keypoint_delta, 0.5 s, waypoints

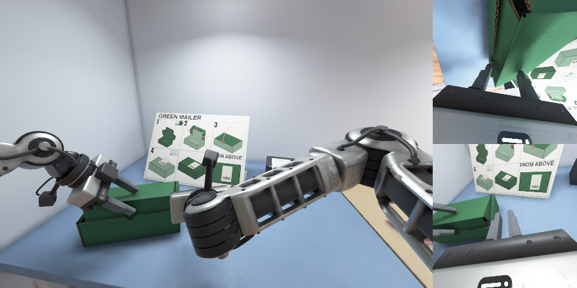R -48 247 369, -21 39 90, 97 -1 23, 14. L -214 268 376, 52 76 38, -21 -32 92, 54. Base. Head -18 18. Camera 378, 0 31 95, 100 0 0

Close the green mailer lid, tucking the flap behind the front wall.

R500500500 L500528502503512489506500469 B500500500
